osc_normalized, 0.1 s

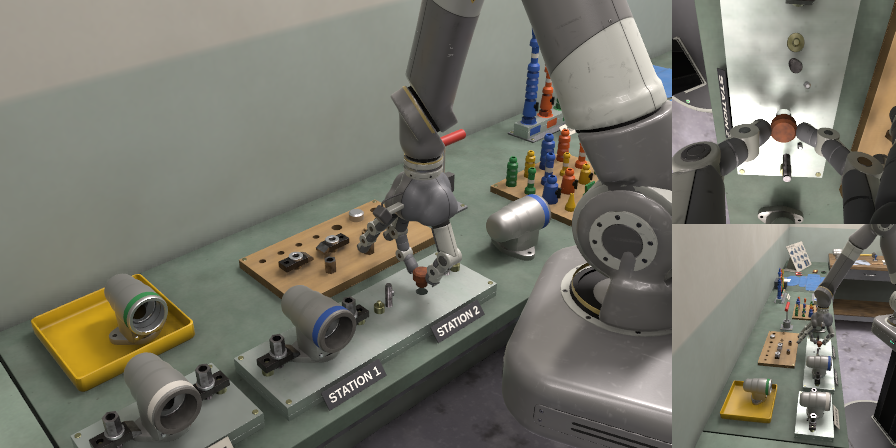R 385 -191 895, 0 0 -100, 92 -40 0, 25, tips 0 -26 176, 30 112 167, 0 23 177, -30 112 167. Camera 28 748 1567, 42 -76 -50, -89 -46 -5

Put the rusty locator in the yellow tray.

[0.024, 0.019, 0.119, 0.000, 0.000, 0.000, 0.86, 0.000, 0.000, 0.000, 0.000, -0.013, 0.010, 0.000, 0.000, 0.000, 0.000, -0.017, 0.012]
